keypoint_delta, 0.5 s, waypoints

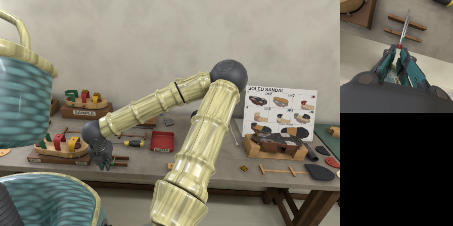R -224 706 681, 1 95 31, 100 0 -2, 13. Base. Camera 787, 4 53 84, 100 -7 0

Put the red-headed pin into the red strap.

R332518435510501500485501500 B500500500
